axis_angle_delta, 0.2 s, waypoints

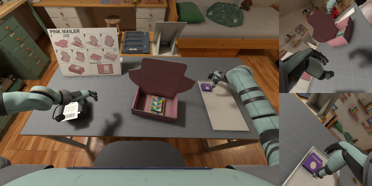R 524 -449 66, 0 0 -100, 99 -13 0, 67, tips 13 0 105, 18 79 105, 4 80 106. L 351 240 127, 11 -13 -98, -63 75 -17, 30, tips 13 -18 105, 18 -60 105, 4 -60 105. Base. Head 0 55. Camera 82 0 625, 54 0 -84, 0 -100 0

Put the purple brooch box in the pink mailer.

right position: 0.1 0.0 -1.2; rotation: -0.10 0.11 0.99 0.2; gripper: 7.4; thumb: 0.0 -0.4 0.0; index: 0.0 0.4 0.0; middle: 0.0 0.3 0.0
left position: 0.0 0.0 0.0; gripper: 3.0; thumb: 0.0 0.0 0.0; index: 0.0 0.0 0.0; middle: 0.0 0.0 0.0
base: 0.0 0.0 0.0
